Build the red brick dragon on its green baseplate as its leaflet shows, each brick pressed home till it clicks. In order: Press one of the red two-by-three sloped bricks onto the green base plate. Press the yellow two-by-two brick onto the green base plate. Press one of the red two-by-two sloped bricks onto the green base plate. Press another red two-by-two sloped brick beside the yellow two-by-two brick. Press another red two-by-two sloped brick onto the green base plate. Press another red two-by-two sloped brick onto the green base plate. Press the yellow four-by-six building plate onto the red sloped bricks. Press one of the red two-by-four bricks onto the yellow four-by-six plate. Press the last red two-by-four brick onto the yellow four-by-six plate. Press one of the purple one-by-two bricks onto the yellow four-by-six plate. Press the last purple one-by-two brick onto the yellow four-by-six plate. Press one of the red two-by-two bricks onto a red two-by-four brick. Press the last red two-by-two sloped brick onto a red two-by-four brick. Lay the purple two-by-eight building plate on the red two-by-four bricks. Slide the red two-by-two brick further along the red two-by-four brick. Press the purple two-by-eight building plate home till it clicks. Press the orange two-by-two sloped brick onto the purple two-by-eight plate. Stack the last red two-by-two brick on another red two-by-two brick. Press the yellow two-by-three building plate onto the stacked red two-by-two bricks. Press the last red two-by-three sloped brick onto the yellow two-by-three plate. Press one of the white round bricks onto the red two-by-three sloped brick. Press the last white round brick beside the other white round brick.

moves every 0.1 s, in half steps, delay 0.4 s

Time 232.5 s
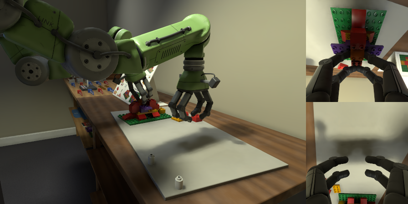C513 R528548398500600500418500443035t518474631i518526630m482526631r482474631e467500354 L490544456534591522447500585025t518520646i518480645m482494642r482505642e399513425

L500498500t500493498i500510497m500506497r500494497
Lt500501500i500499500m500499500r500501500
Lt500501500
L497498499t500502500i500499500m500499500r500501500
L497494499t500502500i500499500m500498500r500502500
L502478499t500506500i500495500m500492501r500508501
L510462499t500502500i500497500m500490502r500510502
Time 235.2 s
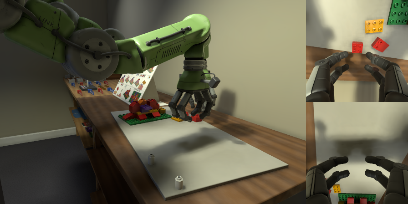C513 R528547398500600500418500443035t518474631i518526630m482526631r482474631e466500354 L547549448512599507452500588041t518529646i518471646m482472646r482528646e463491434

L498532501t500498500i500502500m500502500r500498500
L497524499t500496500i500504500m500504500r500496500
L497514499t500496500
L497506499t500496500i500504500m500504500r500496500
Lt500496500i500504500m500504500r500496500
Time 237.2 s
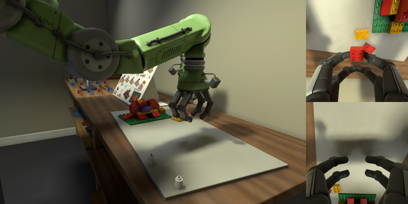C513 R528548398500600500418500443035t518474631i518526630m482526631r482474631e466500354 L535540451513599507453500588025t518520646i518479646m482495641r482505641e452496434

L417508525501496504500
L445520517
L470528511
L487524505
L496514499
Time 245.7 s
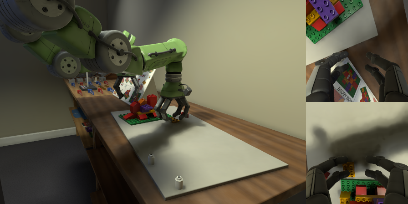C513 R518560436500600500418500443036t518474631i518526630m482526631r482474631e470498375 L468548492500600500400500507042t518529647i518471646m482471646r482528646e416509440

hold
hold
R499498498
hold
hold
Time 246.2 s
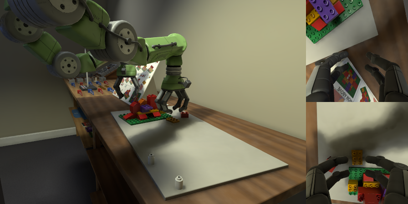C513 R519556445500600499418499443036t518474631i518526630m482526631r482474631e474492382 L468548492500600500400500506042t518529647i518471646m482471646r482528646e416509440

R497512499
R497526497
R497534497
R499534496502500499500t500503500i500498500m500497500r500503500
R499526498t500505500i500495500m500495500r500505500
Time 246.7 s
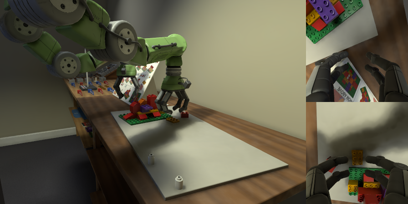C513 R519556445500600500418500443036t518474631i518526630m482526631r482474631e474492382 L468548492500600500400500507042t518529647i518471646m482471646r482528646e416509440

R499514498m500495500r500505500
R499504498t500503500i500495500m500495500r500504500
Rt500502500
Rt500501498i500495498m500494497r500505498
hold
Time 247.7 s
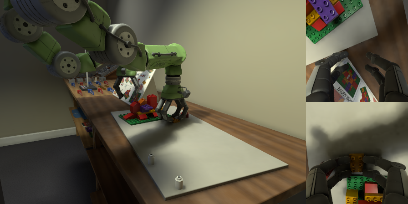C513 R518564445500600500418500443026t518478630i518520630m482520630r482479630e474494382 L468548492500600500400500507042t518529647i518471646m482471646r482528646e416509440

R494450502500492500500i500493497m500493497r500509496
R486428507500472500500t500504499m500492497r500510496
R476418515500452500500t500505498i500492496m500491496r500511495
R468424524500434500500i500491496m500490496
R463438528498422501500t500506497i500490495m500489495r500512494
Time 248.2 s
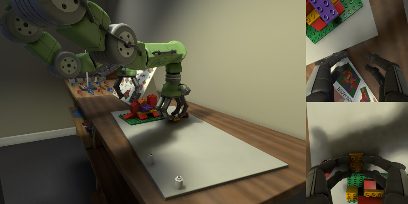C513 R518562445500600500418500442026t518478630i518520630m482520630r482479630e473494382 L468548492500600500400500507042t518529647i518471646m482471646r482528646e416509440

R461452528498418501500i500489494m500488494r500513493
R461458528500416500500t500507497i500488494m500487494r500514493
R461468528500416500500i500487494r500515493
R461474527500418500500t500508496m500486493r500516492
R461482527501420502500i500486493m500485492r500516491
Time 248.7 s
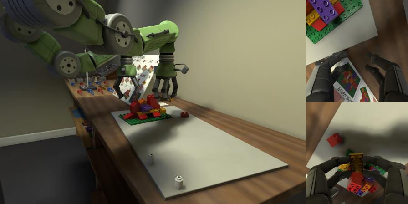C513 R511543451500600500459500409026t518478630i518520630m482520630r482479630e471488385 L468548492500600500400500506042t518529647i518471646m482471646r482528646e416509440

R462492526501424502500t500509496i500485492m500484492r500517491
R472506518500442500500
R482514510502464499500t500510495i500483491m500483491r500519490
R492516503502484499500m500482491r500519489
R497510499t500511494i500482490m500481490r500520488
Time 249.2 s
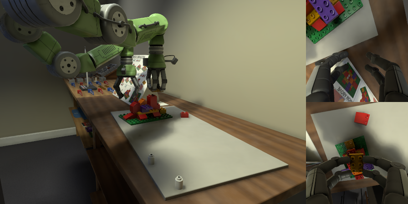C513 R501536459499600500531500405026t518478630i518520630m482520630r482479630e467481390 L468548492500600500400500507042t518529647i518471646m482471646r482528646e416509440

hold
Rt500512494i500480489m500480489r500522487
Ri500480488m500479488
hold
hold
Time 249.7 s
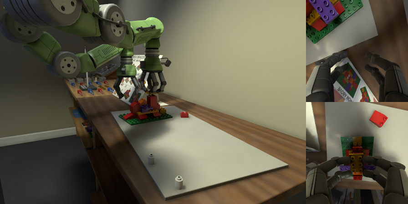C513 R498539461500600500552500415026t518478630i518520630m482521630r482479630e466481391 L468548492500600500400500507042t518529647i518471646m482471646r482528646e416509440

hold
hold
R499498496
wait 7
R503502497500502500500
R508504497500504500500
R505504496
R499502496
R496504495
R497504497
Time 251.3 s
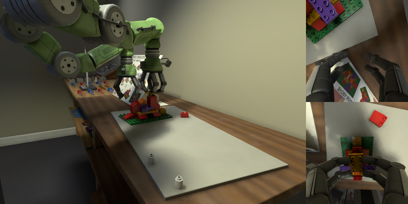C513 R499540461500600500551500414025t518478630i518520630m482520630r482479630e466481391 L468548492500600500400500507042t518529647i518471646m482471646r482528646e416509440

R497506497
R499510496
R498516494
R497526492
R497534492
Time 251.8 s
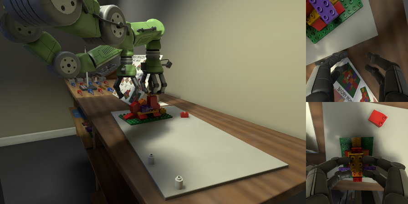C513 R499541461500600500550500414026t518478630i518520630m482520630r482479630e466481391 L468548492500600500400500507042t518529647i518471646m482471646r482528646e416509440

R497538491t501513493r500522488
R496538489
R497536491
R497526492
R497516492
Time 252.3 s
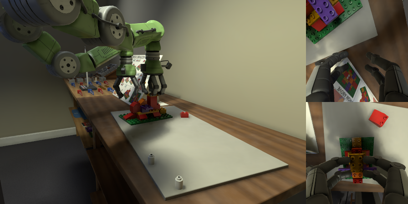C513 R499542461500600501550501414026t518478630i518520629m482521629r482479630e466482391 L468547492500600500400500507042t518529647i518471646m482471646r482528646e416509440

R498508494
R499500496
hold
R499500496
hold
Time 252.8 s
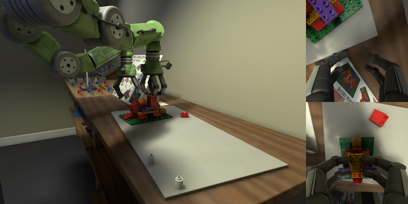C513 R499542461500600501551501414026t519478630i518521629m482521629r482479629e466482391 L468548492500600500400500506042t518529647i518471646m482471646r482528646e416509440

hold
R499498496t500507497i500489495m500488495r500512495
R499496496t500500499i500499500m500499500r500501500
Rt500499500i500501500m500501500r500499500
R499496498t500498500i500502500m500502500r500498500
Rt500497500i500503500m500503500r500497500
R499496498t500493500i500507500m500507500r500493500
R499494498t499492501i500509501m500509501r500491501
R501490496500502500500 L501496497
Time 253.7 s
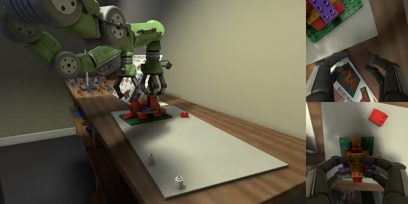C513 R499542461500600500550500414026t519478630i518520630m482521630r482479630e466482391 L468548492500600500400500506042t518529647i518471646m482471646r482528646e416509440

R501480491500504500500i500505501 L513478493502500499500
R502474480500512500500i500499500m500499500r500502500 L529458486
R506482449500532500500t500503500i500498500 L558450471504500499500
R510498414500556500500t500501501i500497499m500497499r500503499 L582452461506500500500
R514506387500572500500t500506498i500490496m500489496r500510496 L601460454506500500500
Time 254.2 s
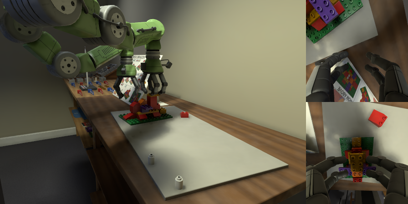C513 R499541461500600500550500413043t519470631i518529630m482529630r482470631e466481391 L468548492500600500400500506042t518529647i518471646m482471646r482528646e416509440

R517508378501580502500t500502499i500499500m500499500r500501500 L606470452506500500500
R518510375499582503500t500501500r500499501 L608480452506500498500
R516510376498582501500t500499501m500505502 L609488454506500498500
R516510376496582501500 L609496454508500497500
R515510374496584501500 L609506454508500497500
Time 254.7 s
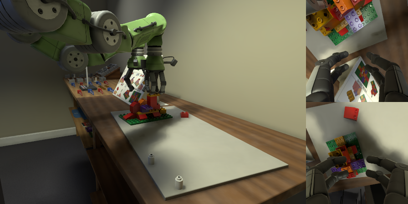C513 R501538446500600501516501401039t518471631i518527629m482526629r482473630e464488378 L484537486500600504400500506042t518529647i518471646m482471646r482528646e426503442

R515512374498584501500r500499500 L606518452508500497500
R515512374498584501500 L601530454
R518512375498582501500 L582544463505500496500
R516512376496582501500 L563552474
R514514376496584501500 L535554486503502497500
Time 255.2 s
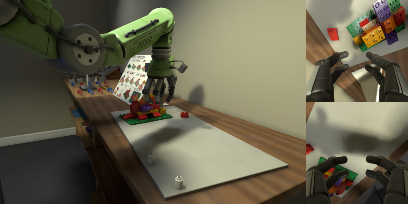C513 R505540414500600501446501416039t518472631i518527630m482528630r482473630e457498356 L513535474499600510400499506042t518529647i518471646m482471646r482528646e446500442

R514514376498584501500 L515544495
R516516376498584501500 L502530499
R516516376498582501500 L498514501
R514518383496578501500
R514518394496570501500 L498502501
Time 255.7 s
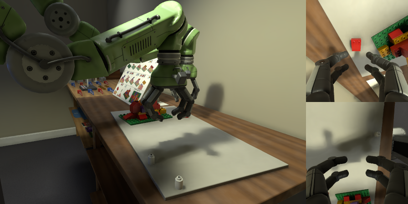C513 R510543382500600501403500475039t518472631i518527630m482528630r482472630e448504340 L533546465499599514400499506042t518529647i518471646m482471646r482528646e459497439

R511520416497556499500 Le496476499
R507518440497540499500
R501512468498522501500
R500504489
hold
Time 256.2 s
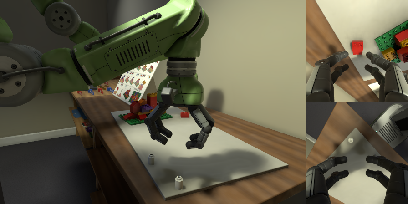C513 R513547354500600501408499538039t518472631i518527630m482528630r482472630e442507335 L533550465501599514400500507042t518529647i518471646m482471646r482528646e458498439

hold
hold
hold
hold
R498500501
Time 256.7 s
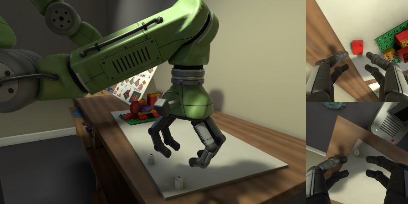C513 R515550344500600501420499559039t518472631i518527630m482528630r482472630e441509335 L533551465501599514400500507042t518529647i518471646m482471646r482528646e458498439

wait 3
Rt500498502i500502502m500502502r500498502
Rt500490508i500512510m500512510r500488510
Rt500476515i500529516m500528516r500472516
Rt500461513i500535514m500535514r500465514
Rt500469508i500530507m500529507r500471507
Rt500481501m500516501r500483501
Rt500491499i500510499m500510499r500490499
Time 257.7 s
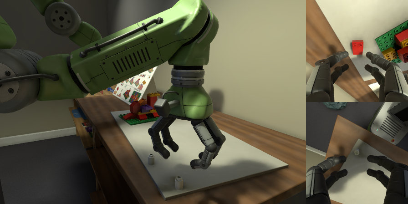C513 R515550344500600500420500559052t518466636i518534637m482535637r482465637e441509335 L533551465501599514400500507042t518529647i518471646m482471646r482528646e458498439

hold
hold
Ri500502500
Rt500510500i500494500m500493500r500506500 L497506499500498500500
Rt500513500i500488500m500488500r500512500 L496518499499494498500
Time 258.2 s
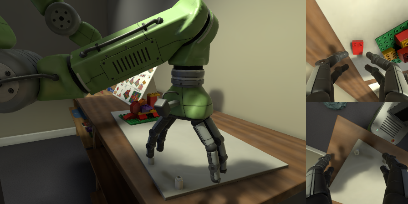C513 R515550344500600500420500559126t518428647i518571647m482572647r482428647e441509335 L533551465501599514400500507042t518529647i518471646m482471646r482528646e458498439

Rt500512500i500488500m500488500r500512500 L494528500499492498500
Rt500508500i500489500m500489500r500511500 L496532499
Rt500506500i500489500m500488500r500511500 L497528499t500495500i500505500m500505500r500496500
Rt500505500i500489500m500488500r500512500 L499520498
Rt500505500i500489500m500488500r500511500 L497512499t500495500i500505500r500496500
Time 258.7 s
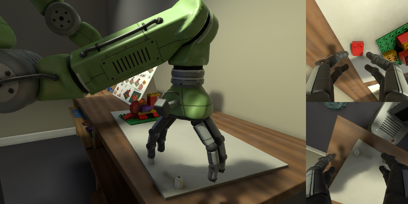C513 R515550344500600500420500559112t518437647i518565647m482565647r482435647e441509335 L533553465501599514400500504042t518529647i518471646m482471646r482528646e458498439

Rt500506500i500489500m500488500r500512500 Lt500495500i500505500m500505500r500496500
Rt500507500i500488500m500488500r500512500 L498500501m500504500r500496500
Rt500508500i500488500m500488500r500512500 Lt500495498i500507498m500507498r500493498
Rt500509500i500488500m500488500r500512500 Lt500486495i500520492m500519493r500481493
Rt500509500i500488500m500488500r500512500 Lt500479491i500530486m500528487r500472487
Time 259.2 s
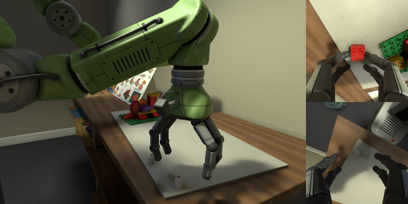C513 R515550344500600500420500559089t518445647i518550647m482549647r482450647e441509335 L533559465501599514400500503033t518525647i518476646m482475646r482525646e457499439

Rt500509500i500488500m500488500r500512500 L497486499t500482492i500527488m500520491r500480491
Rt500511500i500488500m500489500r500512500 L496468499t500483494i500525491m500508498r500492498
Rt500512500i500494500m500495500r500506500 L489442500500508500500t500486496i500520494m500502501r500498501
Rt500512500i500495500m500496500r500505500 L477418500500522500500t500489497i500517495m500499501r500501501
Rt500509500i500499500m500499500r500501500 L457406498500540500500t500482494i500526490m500508496r500492496
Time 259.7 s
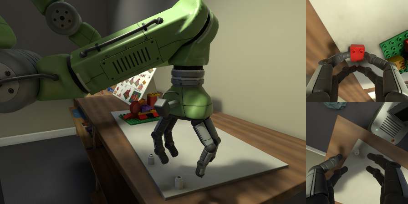C513 R515550344500600500420500559056t518459647i518531647m482530647r482469647e441509335 L533559465501599514400500503026t518521646i518479645m482495640r482506640e457499439

Rt500505498i500488497m500489497r500511497 L435410497501558502500t500475489i500535483m500517490r500483490
Rt500502500i500499500m500499500r500501500 L423424497501572502500i500535482m500518490r500482490
Rt500503499i500496499m500496499r500504499 L418442497501578502500t500473488i500537482m500519490r500481490
Rt500511497i500489496m500489496r500511496 L418460497499576503500
Rt500502501i500503501m500503501r500497501 L421476498499574504500
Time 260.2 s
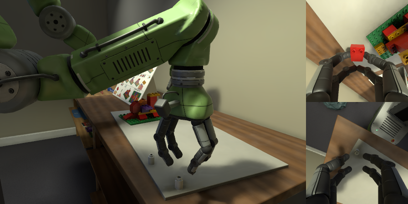C513 R515550344500600500420500559032t518474647i518522647m482522647r482478647e441509335 L529543465504599514402501518026t518521646i518479646m482494642r482507641e454500438

Rt500499501 L436494499501562504500
L457512498501540502500
L478520499501522502500
L491516499
L497510499
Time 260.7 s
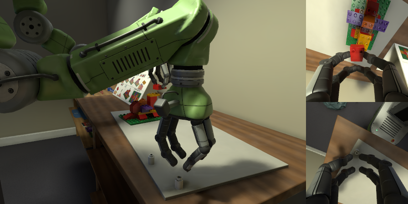C513 R515550344500600500420500559017t518482646i518515645m482514645r482485645e441509335 L507529464512599509437501578025t518520646i518479646m482495641r482505641e437503437

L497504499
hold
hold
hold
hold
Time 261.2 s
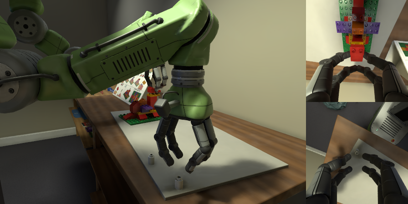C513 R515550344500600500420500559026t518479646i518521647m482521647r482479647e441509335 L503533464512599507449500586025t518520646i518479646m482495641r482505641e431505436

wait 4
L496502499
L495504498500498500500
L496506499
L498504501
L501504502
hold
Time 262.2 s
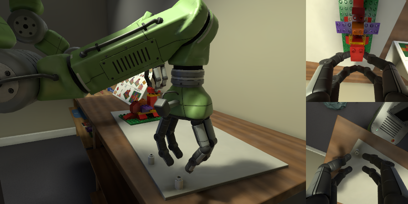C513 R515550344500600500420500559026t518479646i518521647m482521647r482479647e441509335 L503533464512599507449500586025t518520646i518479646m482495641r482505641e430505436

L500506500
L497510499
L497518499
L497526499
L495532498
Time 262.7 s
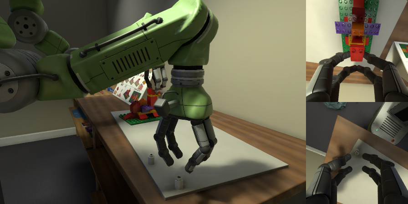C513 R515550344500600500420500559026t518479646i518521647m482521647r482479647e441509335 L503534464512599508448500586025t518520646i518479646m482495641r482505641e430506436

L495536498
L495536498
hold
L497504499
R498498501 L497490499
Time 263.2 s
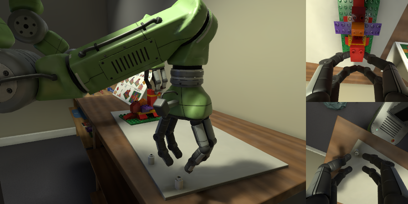C513 R514550343500600501419500559026t518479646i518521647m482521647r482479647e441509335 L503536464512599508448500585025t518520646i518479646m482495641r482505641e430507436

L500484500
L500478500
L498484501
L497492499
hold
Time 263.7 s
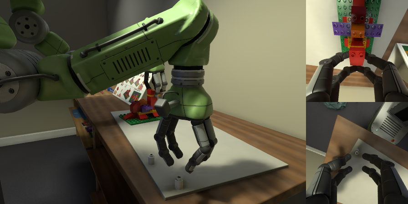C513 R515550344500600500420500559026t518479646i518521647m482521647r482479647e441509335 L503538464511599507448500586025t518520646i518479646m482495641r482505641e429508436

hold
L500502500
L501506502
L501508502
L500508500
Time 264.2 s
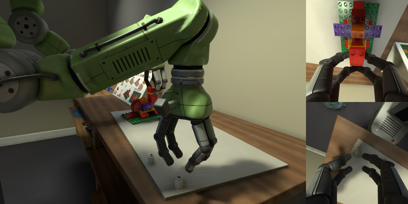C513 R515550344500600500420500559026t518479646i518521647m482521647r482479647e441509335 L503536464512599507448500586025t518520646i518479646m482495641r482505641e430507436

L498506501
L498504501
hold
Lt500480492i500530487m500514492r500486492
Lt500493498i500511497m500505498r500495498
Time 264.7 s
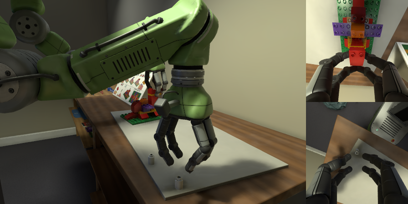C513 R515550344500600500420500559026t518479646i518521647m482521647r482479647e441509335 L504538464512599507448500586025t518520646i518479646m482495641r482505641e430508436

Lt500501500i500499500m500499500r500501500
Lt500501500m500499500r500501500
Lt500501500i500498500m500499500r500501500
Lt500501500i500498500m500498500r500502500
Lt500505499i500495499m500492501r500508501
Lt500509499i500493500m500483503r500516503
Lt500507500i500495500m500483504r500517504
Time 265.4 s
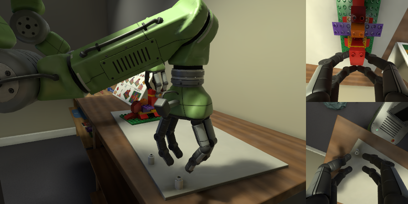C513 R515550344500600500420500559026t518479646i518521647m482521647r482479647e441509335 L503539464512599507448500586030t518522647i518476647m482493642r482508642e430508436

Lt500502500i500498500m500486503r500513503
Lr500508502
Lm500496501
hold
Lm500498500
Lm500499500r500501500
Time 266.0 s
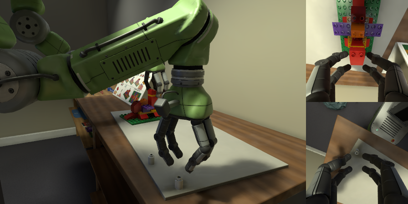C513 R515550344500600500420500559026t518479646i518521647m482521647r482479647e441509335 L503539464512599507448500586044t518530646i518470647m482477645r482523645e430508436

hold
L499496498
L499490498
L498486501
L498482501
L498480501
hold
